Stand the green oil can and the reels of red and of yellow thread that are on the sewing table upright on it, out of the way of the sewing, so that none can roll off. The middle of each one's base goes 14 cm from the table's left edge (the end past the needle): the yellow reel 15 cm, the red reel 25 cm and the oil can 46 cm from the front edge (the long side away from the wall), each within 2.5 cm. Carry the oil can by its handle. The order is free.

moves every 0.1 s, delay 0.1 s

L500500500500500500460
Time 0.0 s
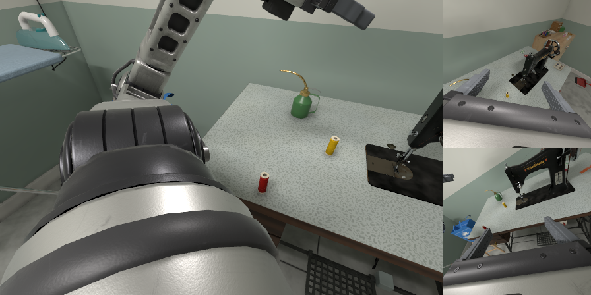C541 R590547244515539591593525474110e569581149 L548515351590538523522507403110e458552350

L502507501500500501460
L504517503499500503460
L508531506498500505473
L511543508497500507500
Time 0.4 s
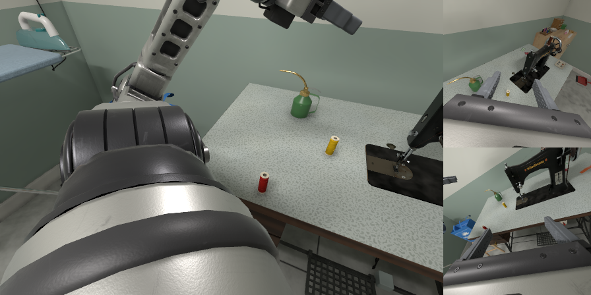C541 R590547244515539591593525474110e569581149 L549520352588541523522507403054e458554349

L514550509496500510500
L516552511495500512500
L516552511495501512500
L516552511495501512500e497489503
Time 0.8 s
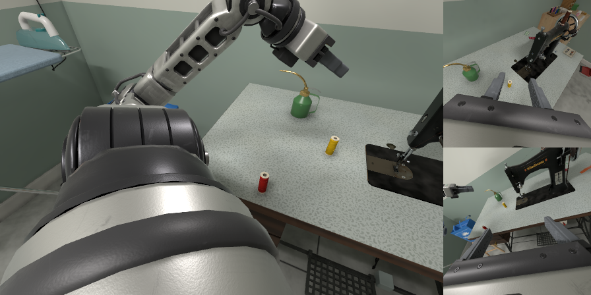C541 R590547244515539591593525474110e569581149 L556541356581555519520504402050e456558347

L514552510496500511500
L512552509497500508500
L511552508498500506500
L510553507498500505500
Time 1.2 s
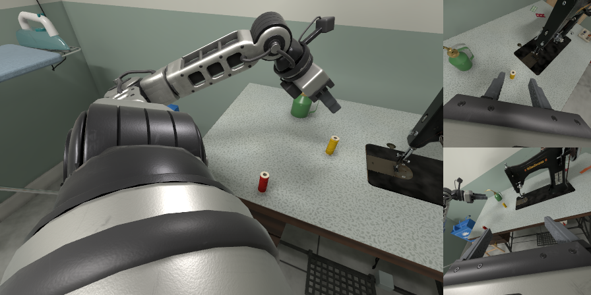C541 R590547244515539591593525474110e570581149 L562564360573567515519501402050e455554348

L511548505498500504500
L513540505499500504500
L513529504499500503500
L511520503e511477509
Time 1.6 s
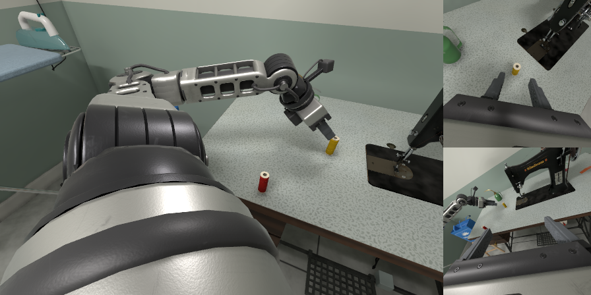C541 R590547244515539591593525474110e570581149 L567583363568572514519501402050e457551350

L509512503499500501500e508486506
L506506502e507496503
L504503501e504501501
L502502500e503500501
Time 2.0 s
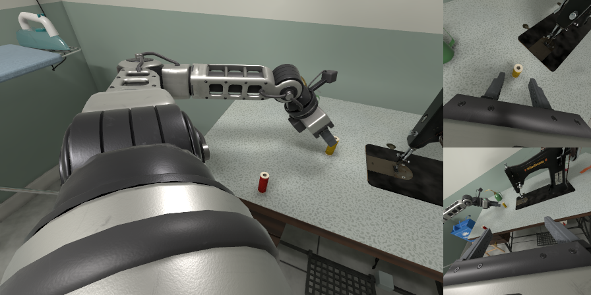C541 R590547244515539591593525474110e569581149 L570589363567573513519500402050e461546353

Le501501500
L500500500
hold
hold
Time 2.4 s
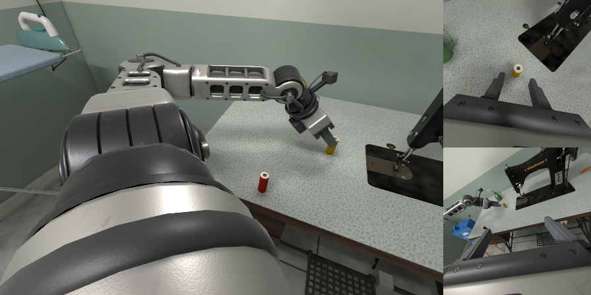C541 R590547244515539591593525474110e569581149 L571589364567573513519500402050e462546353

L501501501
L506506502
L512512503500499500500
L517517503
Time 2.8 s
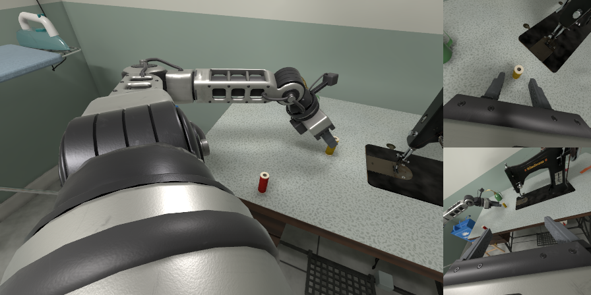C541 R590547244515539591593525474110e569582149 L572591364567573513519500402050e463548353

L519519503
L517518502
L512514502501500500500
L506508502
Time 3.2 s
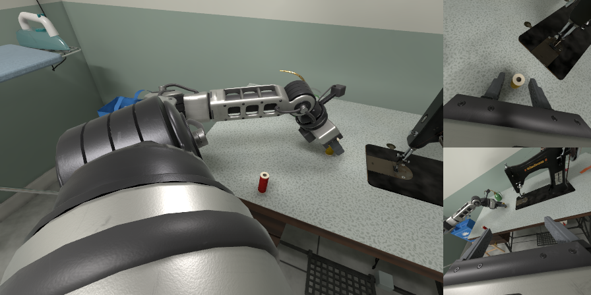C541 R590547244515539591593525474110e569581149 L580598365567573513519500402050e471561350

L503503501
hold
hold
L499499500500500500460
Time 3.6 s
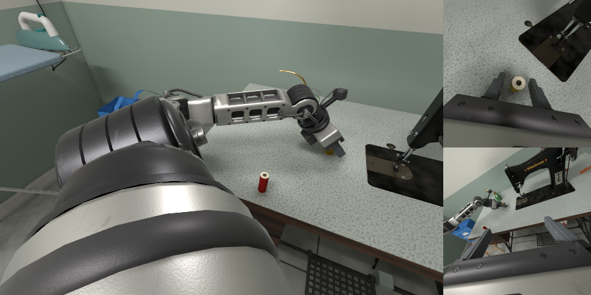C541 R590547244515539591593525474110e569581149 L581600366567573514519500402050e473563350

L499500500500500500460
L500500500500500500464
hold
L500499500
L500491500
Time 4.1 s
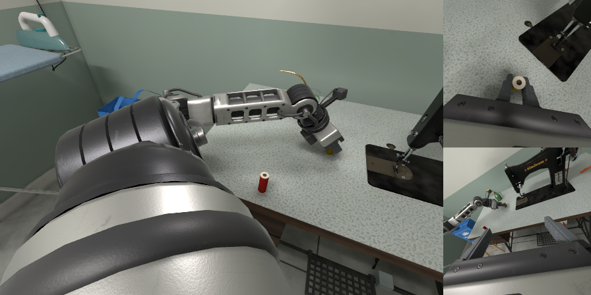C541 R590547244515539591593525474110e569582149 L581600366567573514519501402020e473563350

L499483500
L495481500
L491484500
L493491500
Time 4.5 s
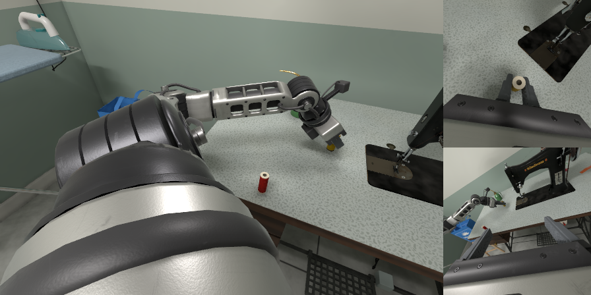C541 R590547244515539591593525474110e569582149 L580594366567573514520501402020e472560351

L497497500
hold
hold
hold
L490500501500499500500
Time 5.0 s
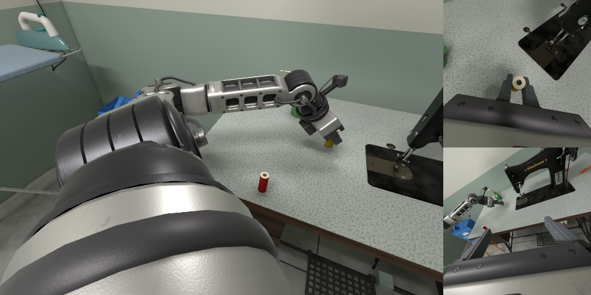C541 R590547244515539591593525474110e569582149 L578592366567573514519500402020e470558352

L480500501500498500500
L477500501500498500500e478461505
L479500502500498500500e485439507
L483499500500498500500e499417506
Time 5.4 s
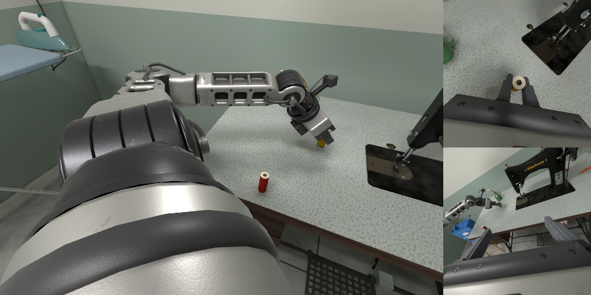C541 R590547244515539591593525474110e569582149 L571592366566573515522501402020e463548353

L484499497e511415500
L480500500499498500500e507439494
L471500501499497500500e495461490
L461499502500496500500e483469486
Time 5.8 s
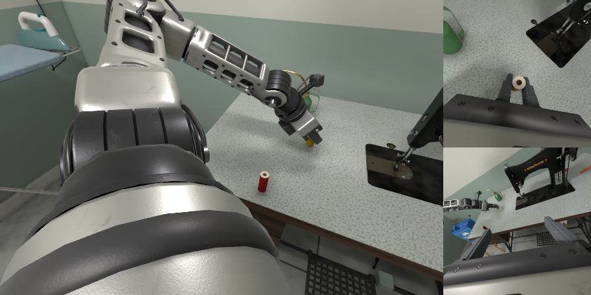C541 R590547244515539591593525474110e569581150 L563592366566573517525500403020e464516353

L454500502500495501500
L451501501499495501500
L450501501500495501500
L449502501500495500500
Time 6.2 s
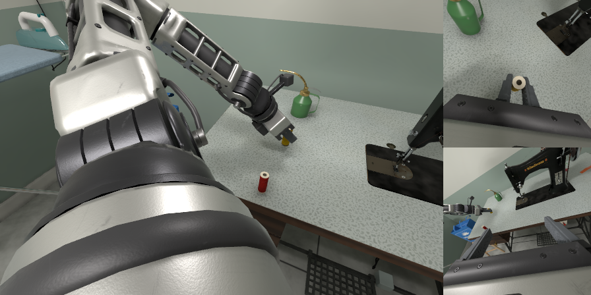C541 R590547244515539591593525474110e569581149 L545591367565573521531500405020e454505346

L451502502500495500500
L453503502500495501500
L465509501500496501500
L480517501
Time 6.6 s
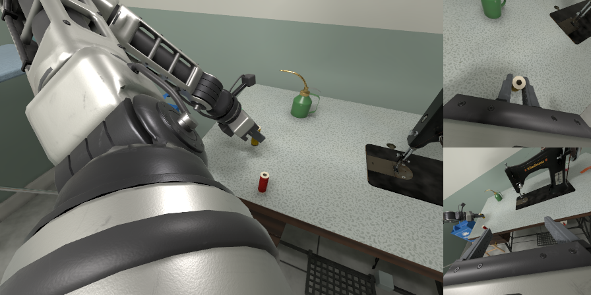C541 R590547244515539591593525474110e569581149 L524592367563573526538500408019e440502335

L493520500
L498517500
L500510500e495513502
hold
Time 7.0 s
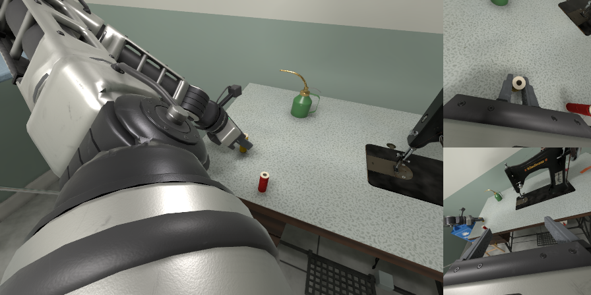C541 R590547244515539591593525474110e569581149 L519599367562573527540500408019e435509335

hold
L500500500500500500531
hold
hold
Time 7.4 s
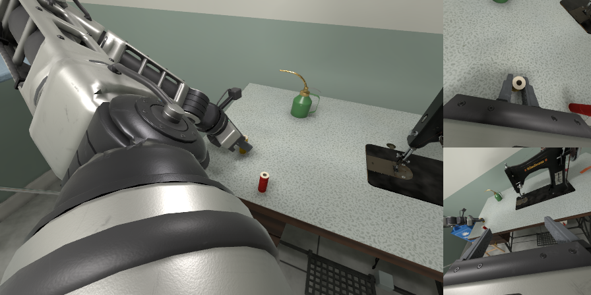C541 R590547244515539591593525474110e569581149 L519600367562574527540500408024e434511335

hold
hold
L496495498
L489487495
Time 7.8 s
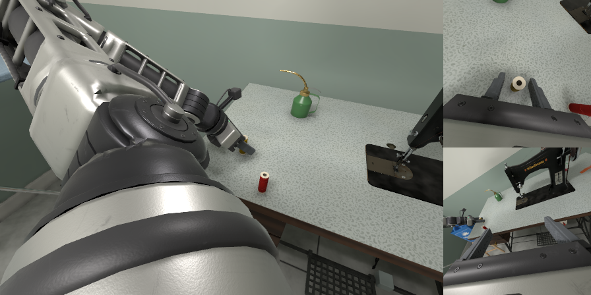C541 R590547244515539591593525474110e569581149 L519600367562573527540500408050e434511335

L486479494
L486474495
L499478501500497500500
L517487511501491499500
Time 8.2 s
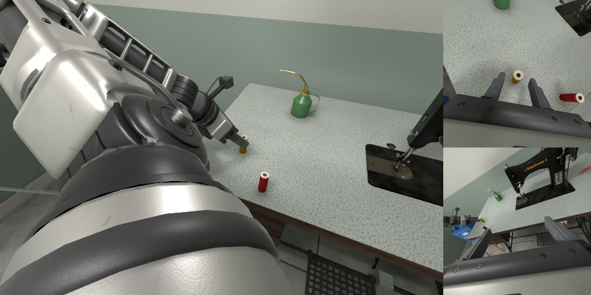C541 R590547244515539591593525474110e569581149 L513590366562574527540500408050e434500328

L533495520501488499500
L542495524501487498500
L546494526502487498500
L547494527502486499463
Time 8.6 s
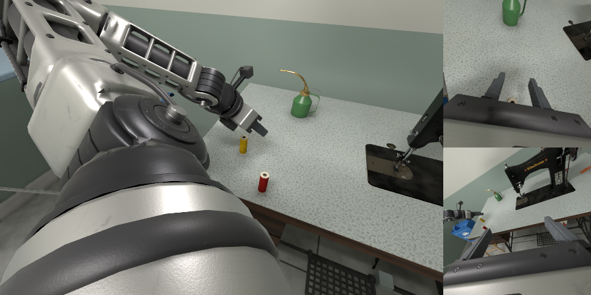C541 R590547244515539591593525474110e569581149 L528587374558572539555500417050e436508335

L547495527502486499500
L546495526502486498500
L546495526502487498500
L546495527502487498500
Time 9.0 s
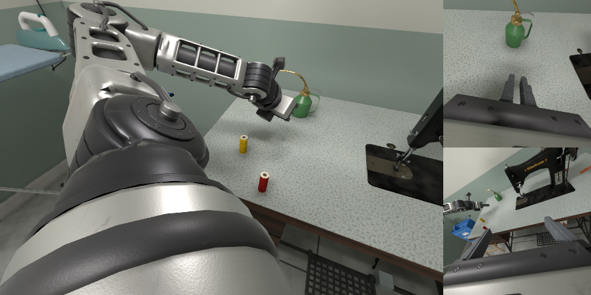C541 R590547244515539591593525474110e569581149 L548585385550570551571501430013e449524349

L546495527502486498500
L545495526502486499500
L540496523502488499500
L533497519502489499500
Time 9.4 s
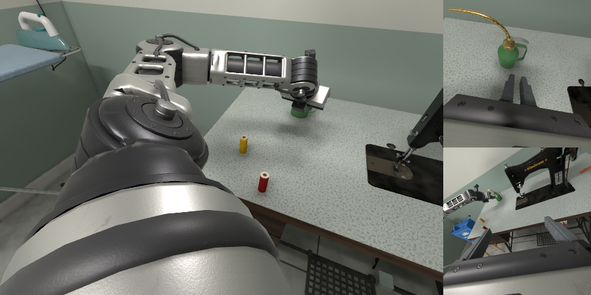C541 R590547244515539591593525474110e569581149 L568583396540568561583500445013e471538356

L524499516502491499500e534510500
L516502513502494499500
L509504511502496499500
L504505507501497499500
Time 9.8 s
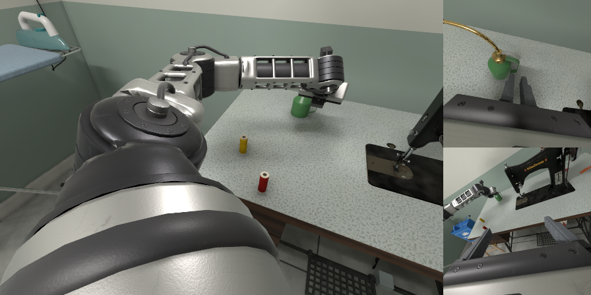C541 R590547244515539591593525474110e570581149 L577583402534566567589500455013e486544356

L502504504
L501502502500499500500
L500501501
hold
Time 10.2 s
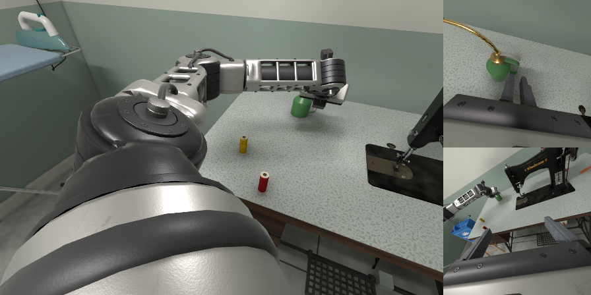C541 R590547244515539591593525474110e570581149 L578584404532566568590500457013e489545356

hold
hold
L503504505501500500500
L506508511
L508512514
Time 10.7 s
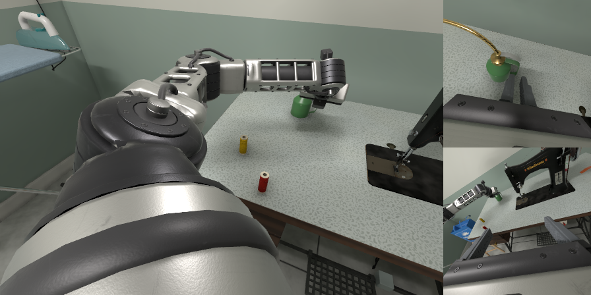C541 R590547244515539591593525474110e570581150 L578585405532566568590500457013e489545356

L507513514500499500500
L507513513
L506512513
L505510512
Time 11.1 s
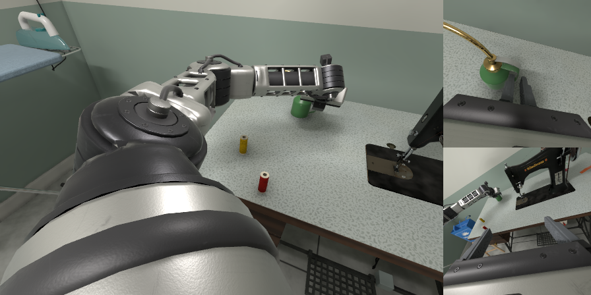C541 R590547244515539591593525474110e570581149 L581590411531566569591500458013e494548355

L504509510
L503506506
hold
hold
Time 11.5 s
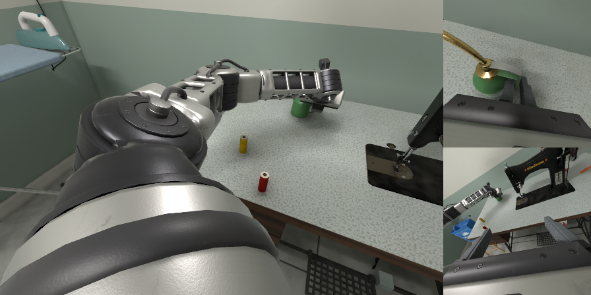C541 R590547244515539591593525474110e570581149 L583594415531566569591500458013e498549354

L500500500500500500487
hold
L500500500
hold
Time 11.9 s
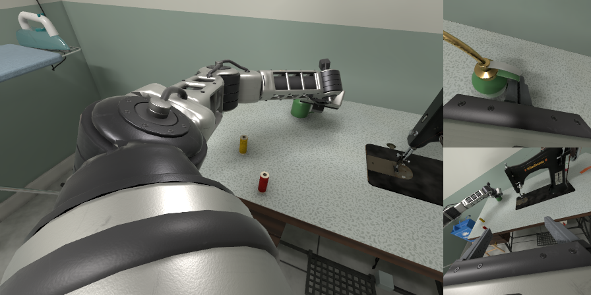C541 R590547244515539591593525474110e570581149 L583594415532566569591500458002e498549354

L500498500
L499491500
L498482501
L495480503
L493483505
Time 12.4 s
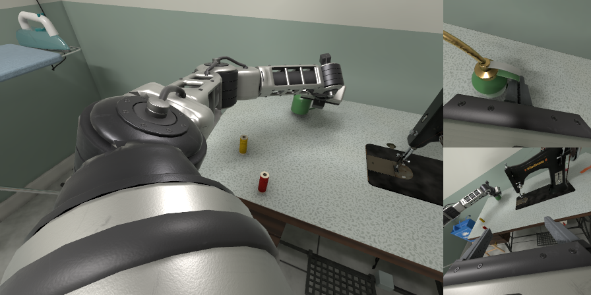C541 R590547244515539591593525474110e570581149 L583589415532566568591500458002e497548354

L494490504
L497496502
L500499500
hold
L500499500
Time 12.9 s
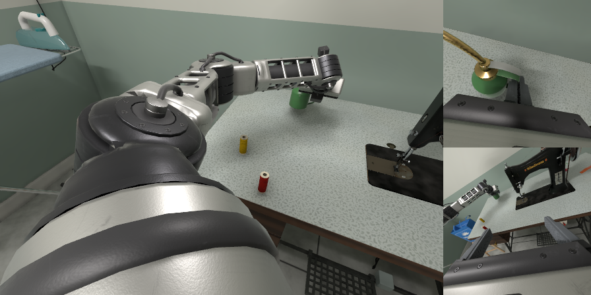C541 R590547244515539591593525474110e570581149 L581586417532566569591500458002e495546355

hold
L499499501
L492499505501503500500
L483499511501506501500
L472500519500509501500
L465500523500511500500
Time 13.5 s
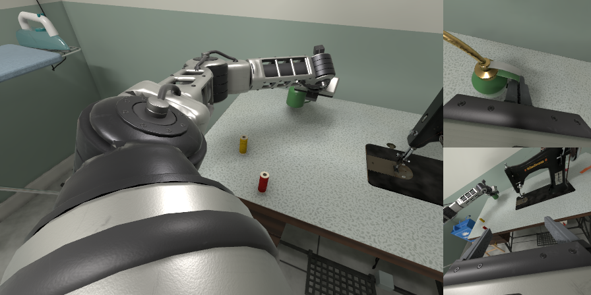C541 R590547244515539591593525474110e570581149 L577586419534565568589501454002e491546355

L463500524500512500500
L468502520500511500500
L479510514500507500500
L489518508
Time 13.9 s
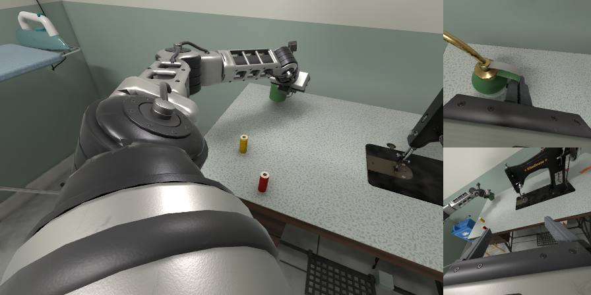C541 R590547244515539591593525474110e570581149 L563587429545565561580500440002e478542356

L496518503
L499513500
L500506499
hold
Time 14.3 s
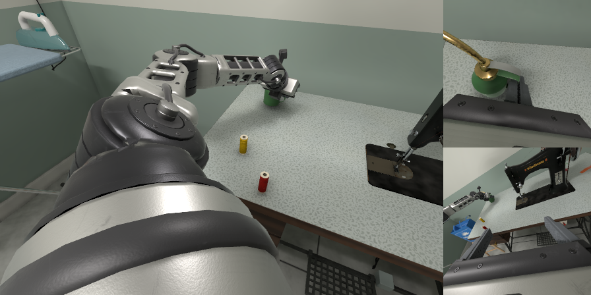C541 R590547244515539591593525474110e570581149 L560593431547565560579500438002e477543356

hold
L500500500500500500510
hold
hold
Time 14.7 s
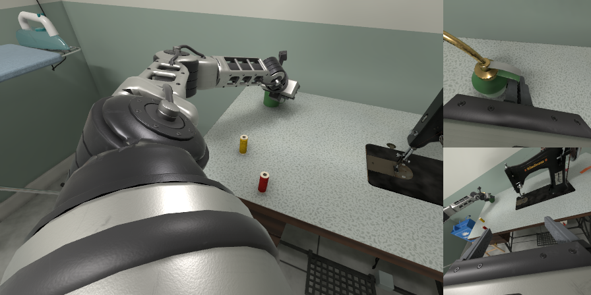C541 R590547244515539591593525474110e570581149 L560594431547565560579500438013e477543356

hold
L499499499
L495493493
L489485486
L484477480
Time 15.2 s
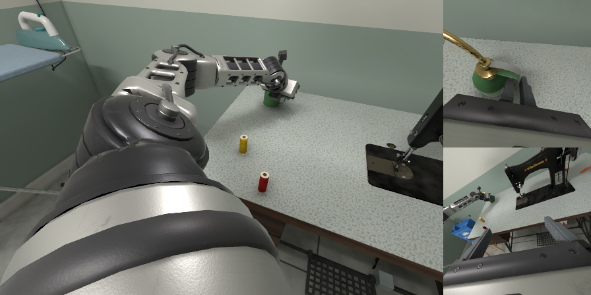C541 R590547244515539591593525474110e570581149 L559593429547565560579500438012e476542356

L481472474500501501500
L481470468500506501500
L482469463499511502538
L483470460498514502500
